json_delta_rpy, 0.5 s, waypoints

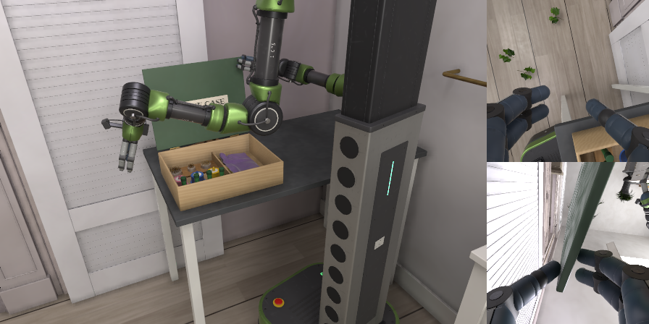R 553 7 393, 23 96 17, -94 26 -21, 15, tips 0 -16 144, 12 17 146, -12 15 145. L 321 589 223, 18 26 -95, 87 -49 4, 40, tips 0 29 146, 12 -28 147, -12 -28 147. Base. Camera -675 858 715, 73 -51 -46, -59 -81 -4

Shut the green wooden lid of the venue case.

{"right": {"position": {"x": -49.7, "y": 10.6, "z": 5.7}, "rotation": {"roll": -3.1, "pitch": -8.8, "yaw": 2.9}, "thumb": {"thumb_x": 0.0, "thumb_y": 0.6, "thumb_z": -0.5}, "index": {"index_x": 0.0, "index_y": 0.8, "index_z": 0.2}, "middle": {"middle_x": 0.0, "middle_y": 0.4, "middle_z": -0.1}}, "left": {"position": {"x": -0.6, "y": 0.1, "z": 0.2}, "rotation": {"roll": 0.1, "pitch": 0.0, "yaw": -0.1}, "grip": 0.32, "thumb": {"thumb_x": 0.0, "thumb_y": 0.1, "thumb_z": 0.0}, "index": {"index_x": 0.0, "index_y": -0.1, "index_z": -0.1}, "middle": {"middle_x": 0.0, "middle_y": -0.1, "middle_z": -0.1}}, "base": {"forward": 0.0, "left": 0.1, "turn_left": 0.0}}
